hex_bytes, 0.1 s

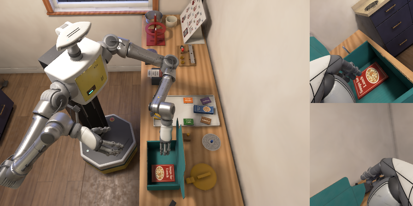R -177 862 392, 71 62 34, 52 -14 -84, 104, tips 9 -10 133, 25 112 135, 7 113 135, -11 113 131. L 48 1195 506, -1 100 -3, 1 3 100, 104, tips 8 13 132, 25 -115 134, 6 -116 134, -11 -116 130. Base. Camera 2194, 0 83 55, 100 0 0

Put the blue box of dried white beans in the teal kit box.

80080080080080080000080080080080080080080080080080080080080C92E7FB7FF7E881700B800800800800800800800800800800800800800800800
